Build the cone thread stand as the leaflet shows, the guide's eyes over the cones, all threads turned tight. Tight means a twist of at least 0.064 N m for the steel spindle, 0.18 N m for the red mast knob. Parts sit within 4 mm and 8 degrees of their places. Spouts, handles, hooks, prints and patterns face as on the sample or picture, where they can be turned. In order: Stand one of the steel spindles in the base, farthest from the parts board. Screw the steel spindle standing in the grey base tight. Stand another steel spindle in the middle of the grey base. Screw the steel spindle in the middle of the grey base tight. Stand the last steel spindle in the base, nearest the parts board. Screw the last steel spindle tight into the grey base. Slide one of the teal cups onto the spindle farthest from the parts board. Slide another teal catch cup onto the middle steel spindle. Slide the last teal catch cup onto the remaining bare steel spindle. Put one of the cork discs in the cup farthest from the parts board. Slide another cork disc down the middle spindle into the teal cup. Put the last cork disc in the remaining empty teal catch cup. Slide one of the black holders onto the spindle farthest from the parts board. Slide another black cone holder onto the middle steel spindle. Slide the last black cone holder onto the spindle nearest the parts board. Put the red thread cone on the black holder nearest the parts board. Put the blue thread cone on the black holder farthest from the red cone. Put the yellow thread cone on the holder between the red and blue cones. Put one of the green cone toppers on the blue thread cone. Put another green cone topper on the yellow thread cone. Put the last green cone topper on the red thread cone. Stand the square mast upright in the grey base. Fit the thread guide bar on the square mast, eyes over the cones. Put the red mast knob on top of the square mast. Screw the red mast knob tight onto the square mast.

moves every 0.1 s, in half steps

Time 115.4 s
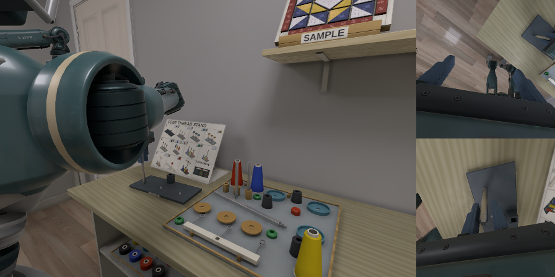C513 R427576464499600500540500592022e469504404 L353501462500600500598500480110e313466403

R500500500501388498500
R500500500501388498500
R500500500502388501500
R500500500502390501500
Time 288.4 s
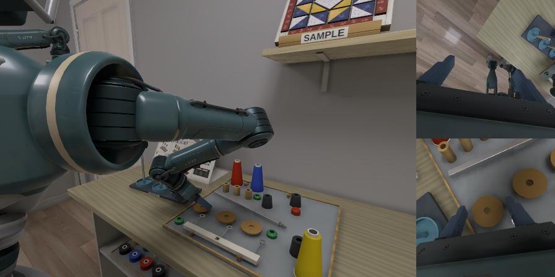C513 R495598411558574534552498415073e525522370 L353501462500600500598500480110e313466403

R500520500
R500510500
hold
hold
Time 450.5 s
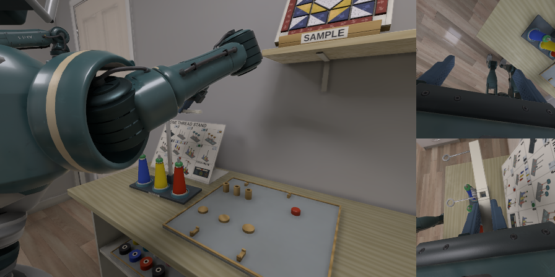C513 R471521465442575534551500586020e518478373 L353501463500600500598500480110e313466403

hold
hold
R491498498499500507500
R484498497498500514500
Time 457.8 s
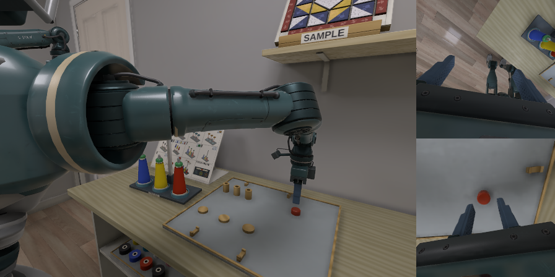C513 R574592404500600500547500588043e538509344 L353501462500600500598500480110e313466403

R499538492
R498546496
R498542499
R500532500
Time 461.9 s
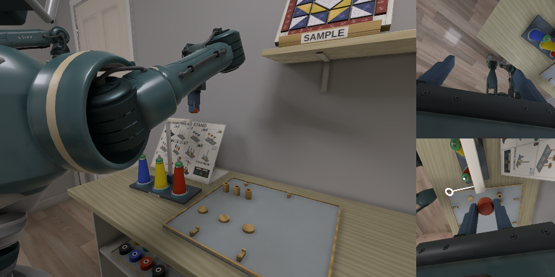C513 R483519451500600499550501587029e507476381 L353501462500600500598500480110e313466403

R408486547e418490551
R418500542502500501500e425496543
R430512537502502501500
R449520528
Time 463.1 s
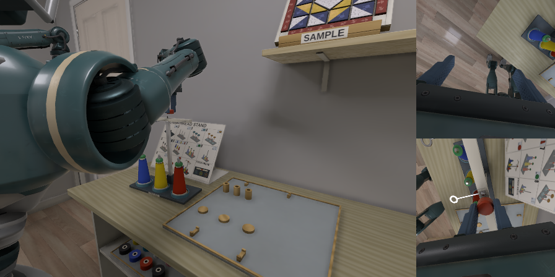C513 R459521464500600500551500586029e485477394 L353501462500600500598500480110e313466403

R485506508
R489510506
R495512503
hold
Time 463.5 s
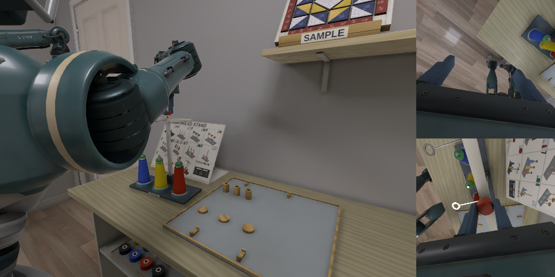C513 R457523465500600500551500586029e482479395 L353501462500600500598500480110e313466403

hold
hold
R500506500
R500512500
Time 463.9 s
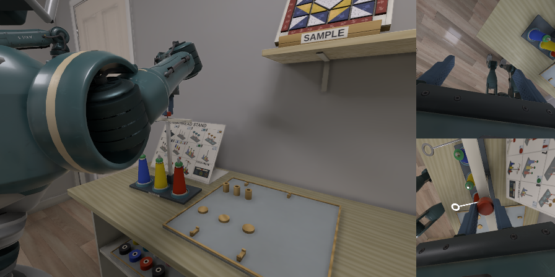C513 R457524465500600500551500586029e483479395 L353501462500600500598500480110e313466403

R501514498
R500510500
R500508500
hold
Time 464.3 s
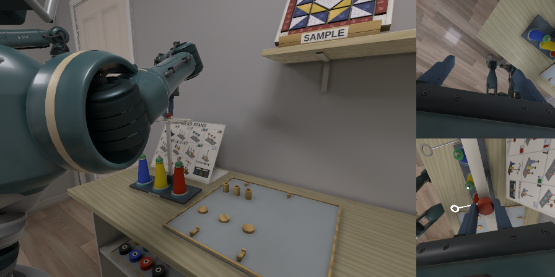C513 R457525465500600500551500586029e483479395 L353501462500600500598500480110e313466403

hold
hold
R502508501498544499500
R502508501498590499500
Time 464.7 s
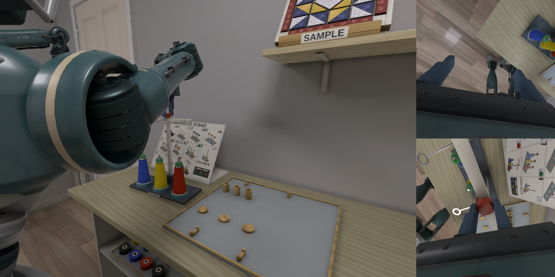C513 R457525465500600500568500573029e483479395 L353501462500600500598500480110e313466403

R500508500498608499500
R500508500498610499500
R500508500498610499500
R502508501497610500500
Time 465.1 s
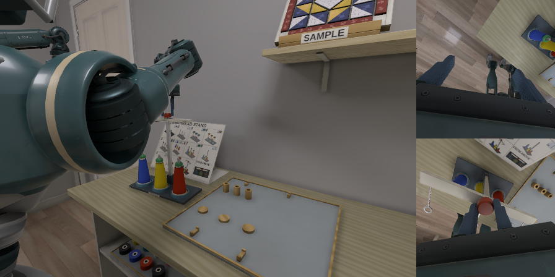C513 R457525465501600500600499501029e483478395 L353501462500600500598500480110e313466403

R500508500497610500500e494490495
R500508500497610500500
R500508500497610500500
R500508500500612500500
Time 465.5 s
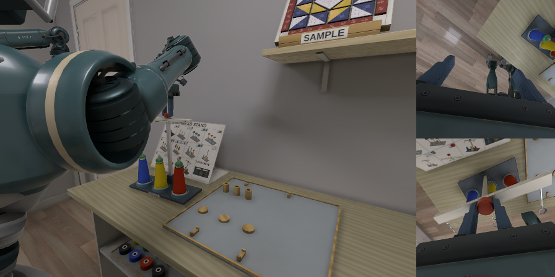C513 R457525465500600500570500428029e481476394 L353501462500600500598500480110e313466403

R500508500500612500500
R500508500497610500500
R500508500497610500500
R500508500499610502500
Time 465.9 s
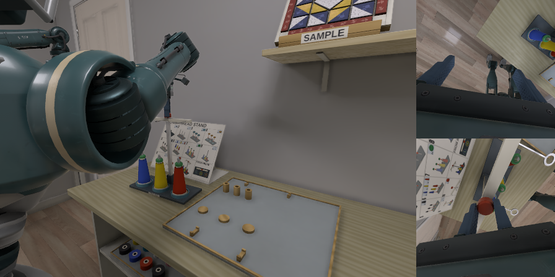C513 R457525465501600500496500400029e480474394 L353501462500600500598500480110e313466403

R500508500499610502500e491490498
R500508500497610500500e487490497
R500508500497610500500e489492498
R500510500497604500510
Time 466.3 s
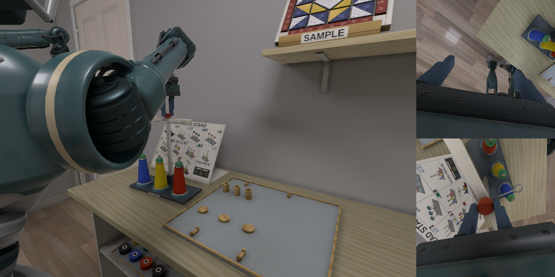C513 R457525465501600501425501433029e478471393 L353501462500600500598500480110e313466403

R500508500497566500500
R500508500499524502500
R500500500500504500500
hold
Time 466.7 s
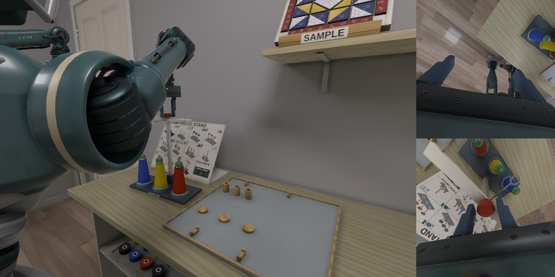C513 R457526465501600500414500449039e478471393 L353501462500600500598500480110e313466403

hold
hold
hold
R500500500500454500500
R500500500500410500500
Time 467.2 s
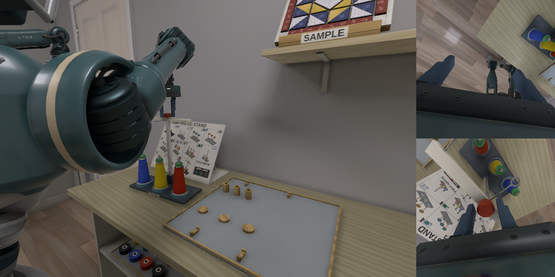C513 R457526465501600500421500439039e478472393 L353501462500600500598500480110e313466403

R500500500502392501500
R500500500502390501500
R501500498500390500500
R500500500500390500500
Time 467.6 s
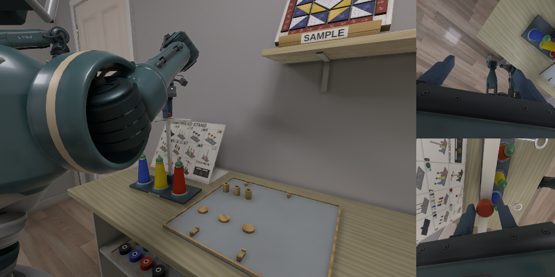C513 R457526465500600500490500401039e480474394 L353501462500600500598500480110e313466403

R502500501501390498500
R502500501501390498500
R500500500500390500500e503504500
R500500500500390500500
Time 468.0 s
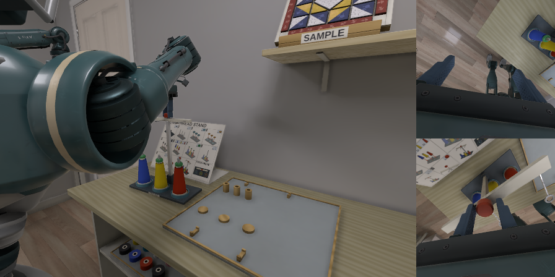C513 R457526465501600499566499425039e481476394 L353501462500600500598500480110e313466403

R500500500502390501500
R500500500502388501500
R500500500500388500500
R500502500500390500500
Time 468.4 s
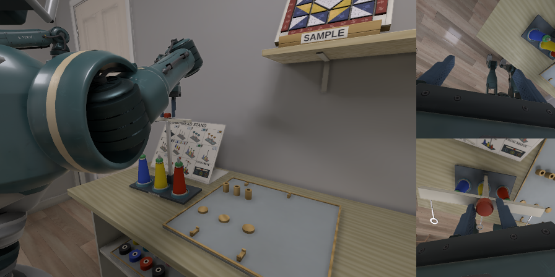C513 R457526465500600500600500497039e483478395 L353501462500600500598500480110e313466403

R500500500500390500500
R500500500501390498500
R500500500501390498500
R500500500500390500500
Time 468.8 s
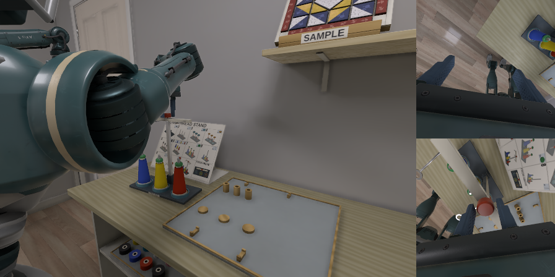C513 R457526465501600500570499571039e483480395 L353501462500600500598500480110e313466403

R500500500500390500500e502502501
R502500501502390501500
R500500500502390501500
R500500500500390500500
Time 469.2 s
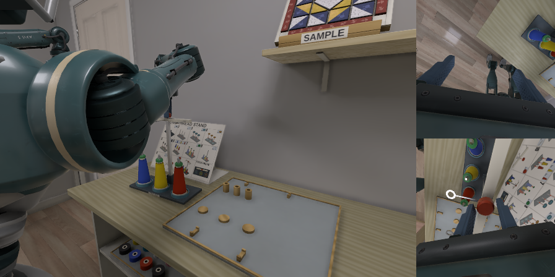C513 R457526465500600500496500600039e484481396 L353501462500600500598500480110e313466403

R500500500500390500500
R500500500500390500500
R500500500500390500500
R500500500501388498500
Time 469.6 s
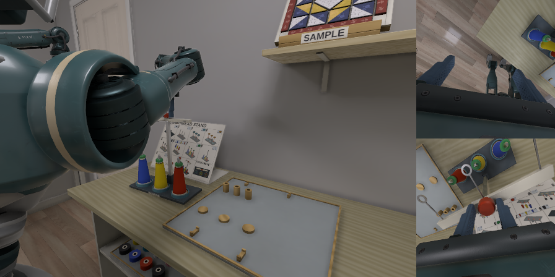C513 R457526465500600500424500565039e485483396 L353501462500600500598500480110e313466403

R500500500501388498500
R500500500500398500500
R500500500500436500500
R500500500500476500500
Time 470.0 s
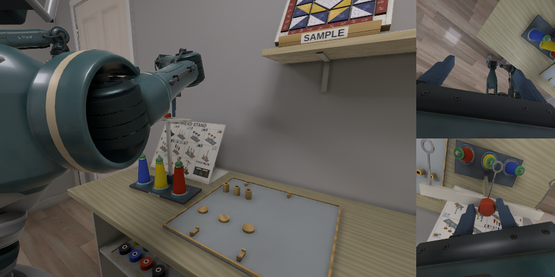C513 R457526465500600500400500502039e485484397 L353501462500600500598500480110e313466403

hold
R499500502500500500461
hold
hold
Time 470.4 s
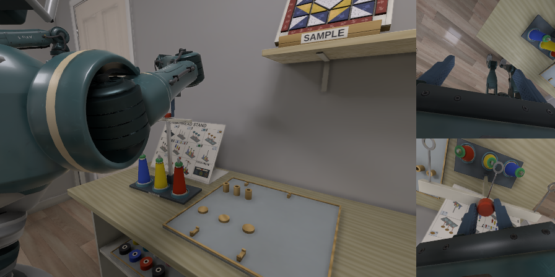C513 R457526465500600500400500500030e485484397 L353501462500600500598500480110e313466403

hold
R500502500500508500500e498490496
R500502500500546500500e498490496
R500502500500586500500
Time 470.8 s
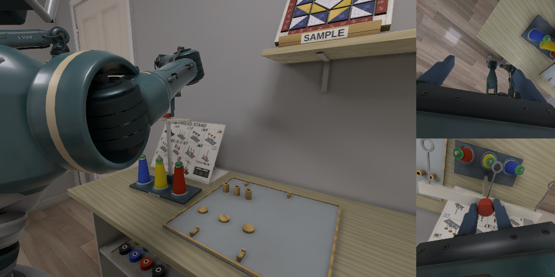C513 R457526465501600500401501514030e484483396 L353501462500600500598500480110e313466403

R500502500500606500500
R500502500499610502500
R500502500499612502500
R500502500500612500500
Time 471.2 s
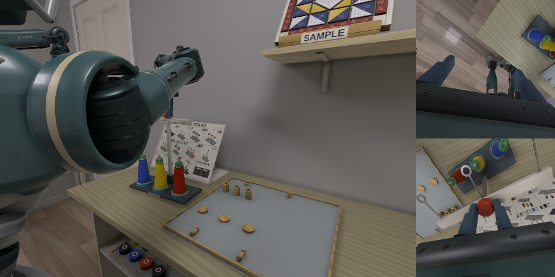C513 R457526465501600500442500581030e484482396 L353501462500600500598500480110e313466403

R500502500500610500500
R500502500499610502500
R500502500499610502500
R500502500499610502500
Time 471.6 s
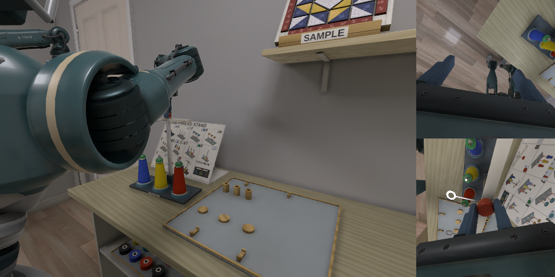C513 R457526465501600500520500598030e484481396 L353501462500600500598500480110e313466403

R500502500499610502500e495488496
R500502500500610500500
R500502500500612500500
R500502500499612502500
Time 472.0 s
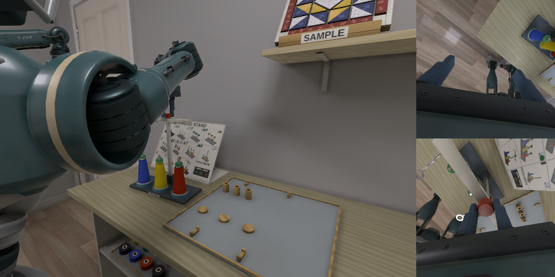C513 R457526465501600500585499552030e483479395 L353501462500600500598500480110e313466403

R500502500499610502500
R500502500499610502500
R500502500497610500500
R500502500499610502500
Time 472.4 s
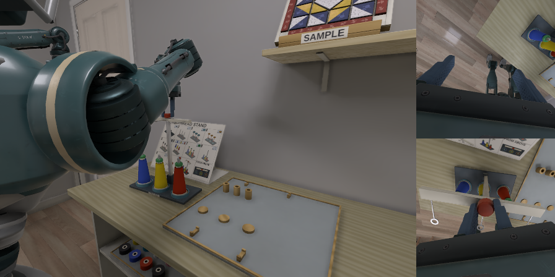C513 R457526465501600500596499473030e482477395 L353501462500600500598500480110e313466403

R500502500500610500500
R500502500499610502500
R500502500499610502500e491486498
R500504500500610500500
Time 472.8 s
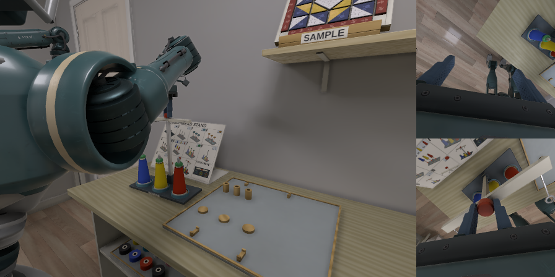C513 R457526465500600500546500411030e481475394 L353501462500600500598500480110e313466403

R498504499498610499500
R500504500497612500500
R500504500499612502500
R500504500500610500500
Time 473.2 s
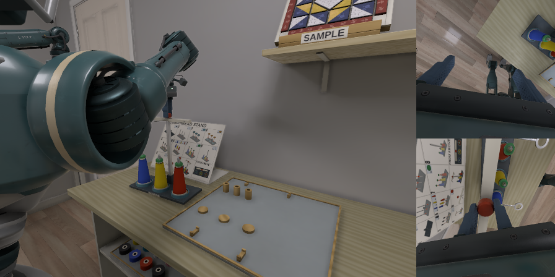C513 R457526465500600500466500406030e480473393 L353501462500600500598500480110e313466403

R500504500498610499500
R499504502497602500510
R500504500499564502500
R500502500500524500500
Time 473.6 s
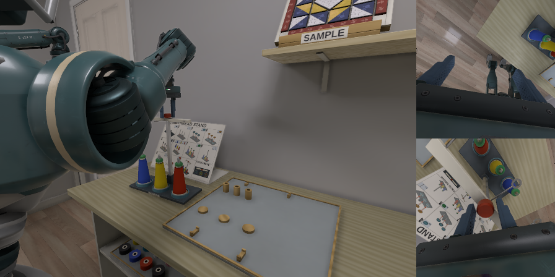C513 R457527465500600500415500448040e478472393 L353501463500600500598500480110e313466403

hold
hold
hold
R500498500500454500500
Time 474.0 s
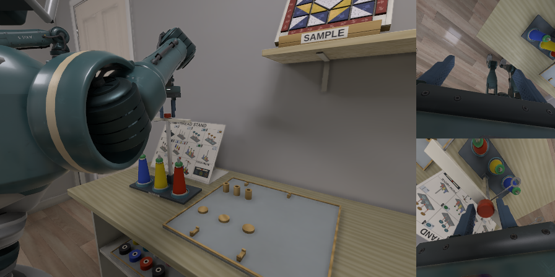C513 R457526465501600500414500450040e478472393 L353501462500600500598500480110e313466403

R500498500500408500500
R502500501500392500500
R502500501500390500500
R500500500502390501500e506502500
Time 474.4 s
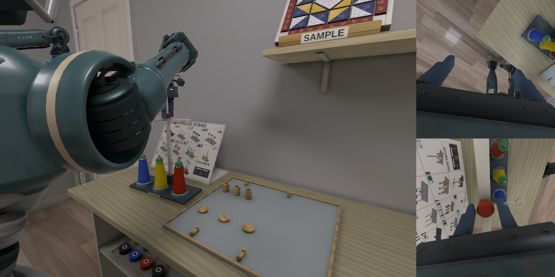C513 R457526465501600499470500405040e480474394 L353501462500600500598500480110e313466403

R500498500502390501500
R500498500501390498500
R500500500501390498500
R500500500500390500500
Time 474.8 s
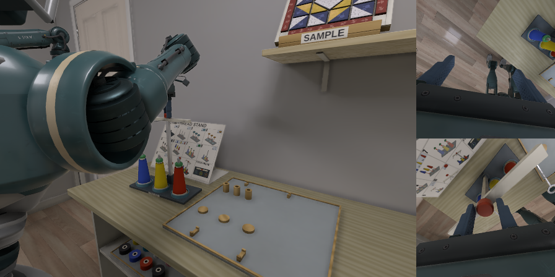C513 R457526465501600500549500413040e481475394 L353501462500600500598500480110e313466403

R501500498500390500500
R502500501500390500500
R500500500500390500500
R500500500500388500500
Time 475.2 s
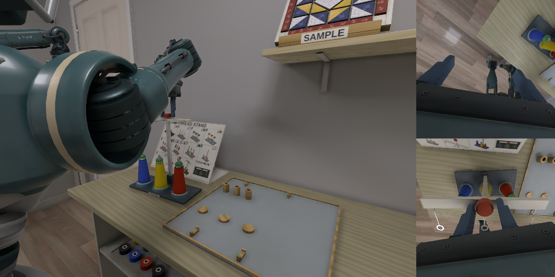C513 R457526465501600499597499476040e482478395 L353501462500600500598500480110e313466403

R500500500502388501500
R500500500502390501500
R500500500500390500500
R500500500500390500500e500502500
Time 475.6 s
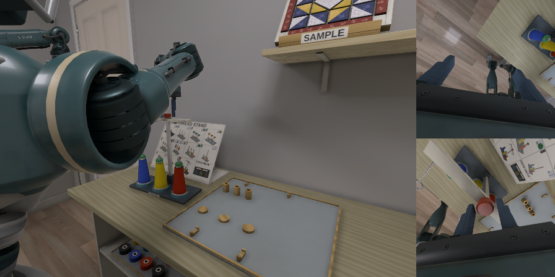C513 R457526465500600500583500556040e483480395 L353501462500600500598500480110e313466403

R500498500500390500500
R500498500503390500500
R500500500502390501500
R502500501500390500500
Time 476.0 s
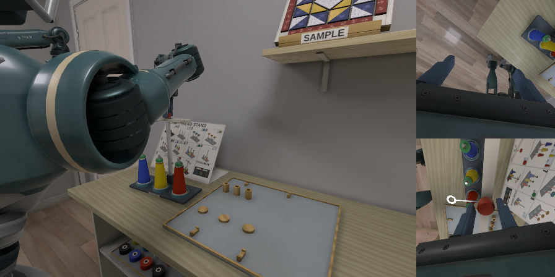C513 R457526465500600500516500599040e484481396 L353501462500600500598500480110e313466403

R500500500500390500500
R498500499500390500500
R500500500501390498500
R502500501501390498500
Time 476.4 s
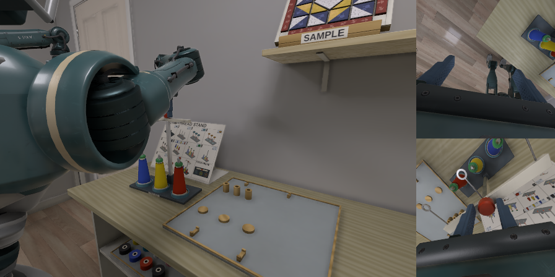C513 R457526465501600500439500579040e484482396 L353501462500600500598500480110e313466403

R500500500500390500500
R500500500500390500500
R500500500500396500500e498496499
R500498500500434500500
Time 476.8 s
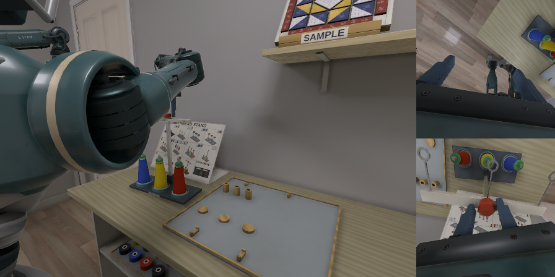C513 R457526465501600500401501511040e484483396 L353501462500600500598500480110e313466403

R500498500500476500500
R500500500
R500502500500500500460
hold
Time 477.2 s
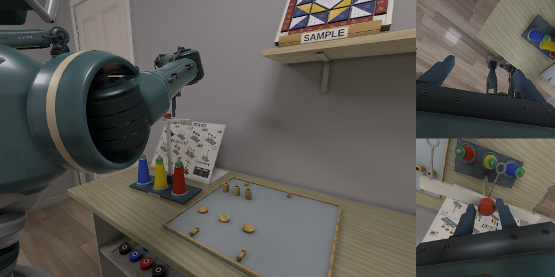C513 R457526465500600500400500500038e484483396 L353501462500600500598500480110e313466403

R500500500
hold
R500500500500508500500
R500500500500546500500
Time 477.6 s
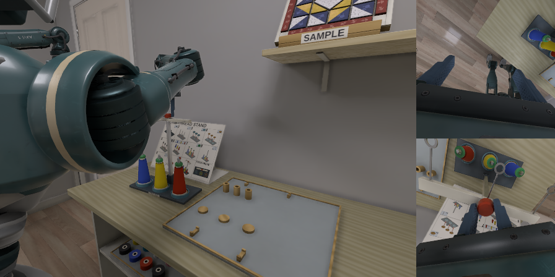C513 R457526465500600500400500502030e484483396 L353501462500600500598500480110e313466403

R500500500500588500500
R500500500500606500500
R500500500500610500500
R500500500500610500500
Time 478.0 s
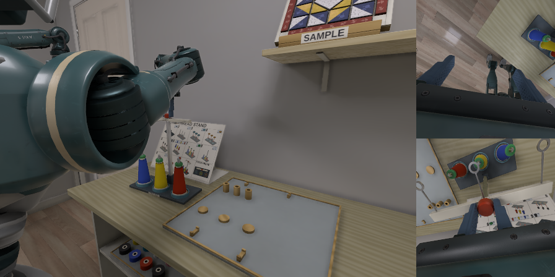C513 R457526465500600500426500568030e484482396 L353501462500600500598500480110e313466403

R500500500500610500500
R500500500500610500500
R500500500500612500500
R500500500499612502500
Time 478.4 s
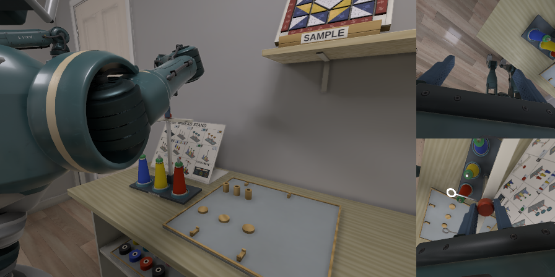C513 R457526465501600500499500600030e484481396 L353501462500600500598500480110e313466403

R500500500499610502500
R500500500500610500500
R500500500500610500500e494488498
R500500500499610502500
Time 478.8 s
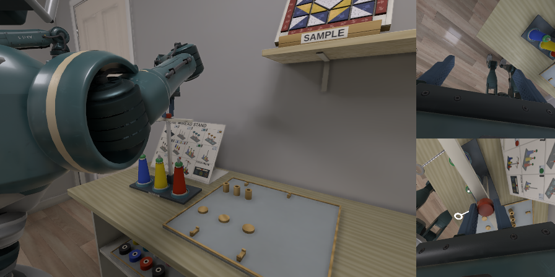C513 R457526465501600500573499569030e483479395 L353501462500600500598500480110e313466403

R500500500499610502500
R500500500500610500500
R498500499500610500500
R498500499499612502500
